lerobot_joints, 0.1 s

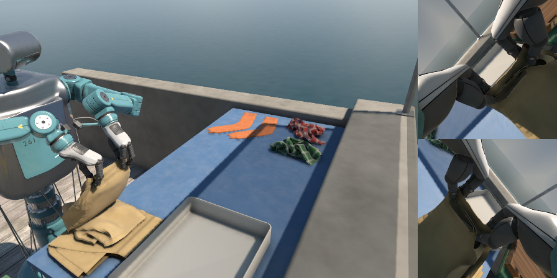R joints 115 36 -100 103 70 -62 57, 569 -107 232, 3 1 -100, 95 30 4, 0, tips 21 35 125, 21 52 126, 4 46 125. L joints 87 14 -64 94 44 -94 58, 572 13 232, 3 0 -100, -99 15 -3, 0, tips 14 -36 125, 22 -50 126, 3 -49 125. Torso joints 272. Base. Camera 1242 -589 752, -44 78 -46, 88 48 -3
{"right_j1.pos": 114.7, "right_j2.pos": 36.3, "right_j3.pos": -100.5, "right_j4.pos": 103.4, "right_j5.pos": 70.1, "right_j6.pos": -61.9, "right_j7.pos": 57.4, "right_grip.pos": 0, "right_thumb_x.pos": 21.1, "right_thumb_y.pos": 34.5, "right_thumb_z.pos": 124.6, "right_index_x.pos": 21.2, "right_index_y.pos": 51.6, "right_index_z.pos": 126.0, "right_middle_x.pos": 4.2, "right_middle_y.pos": 45.9, "right_middle_z.pos": 125.1, "left_j1.pos": 86.9, "left_j2.pos": 13.6, "left_j3.pos": -64.4, "left_j4.pos": 93.5, "left_j5.pos": 43.5, "left_j6.pos": -94.3, "left_j7.pos": 57.9, "left_grip.pos": 0, "left_thumb_x.pos": 14.4, "left_thumb_y.pos": -36.1, "left_thumb_z.pos": 124.8, "left_index_x.pos": 21.5, "left_index_y.pos": -50.3, "left_index_z.pos": 125.7, "left_middle_x.pos": 2.7, "left_middle_y.pos": -48.9, "left_middle_z.pos": 124.7, "t1.pos": 272.1, "forward.pos": 0.0, "left.pos": 0.0, "turn_left.pos": 0.0}

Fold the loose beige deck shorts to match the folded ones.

{"right_j1.pos": 118.5, "right_j2.pos": 36.9, "right_j3.pos": -98.7, "right_j4.pos": 104.3, "right_j5.pos": 73.0, "right_j6.pos": -64.6, "right_j7.pos": 56.4, "right_grip.pos": 0, "right_thumb_x.pos": 20.3, "right_thumb_y.pos": 71.1, "right_thumb_z.pos": 106.7, "right_index_x.pos": 18.2, "right_index_y.pos": 24.2, "right_index_z.pos": 111.3, "right_middle_x.pos": 5.3, "right_middle_y.pos": 34.8, "right_middle_z.pos": 117.9, "left_j1.pos": 90.3, "left_j2.pos": 13.2, "left_j3.pos": -62.4, "left_j4.pos": 94.5, "left_j5.pos": 45.3, "left_j6.pos": -97.7, "left_j7.pos": 57.8, "left_grip.pos": 0, "left_thumb_x.pos": 19.7, "left_thumb_y.pos": -74.5, "left_thumb_z.pos": 105.1, "left_index_x.pos": 17.6, "left_index_y.pos": -24.8, "left_index_z.pos": 111.5, "left_middle_x.pos": 5.2, "left_middle_y.pos": -38.4, "left_middle_z.pos": 118.6, "t1.pos": 249.3, "forward.pos": -0.1, "left.pos": 0.1, "turn_left.pos": 0.0}
